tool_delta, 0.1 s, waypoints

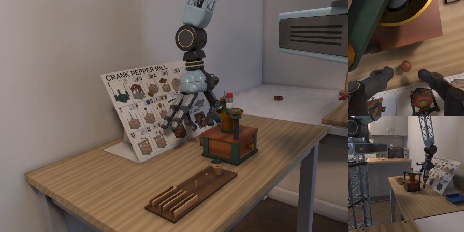R 76 310 977, 8 99 -11, -85 1 -52, 45, tips 0 -35 176, 30 125 157, 0 33 178, -30 125 157. Base. Camera 1212, -2 28 96, 100 6 0

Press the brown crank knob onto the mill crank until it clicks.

R499501506500499500500t500499500i500500500m500499500r500500500 B501500500
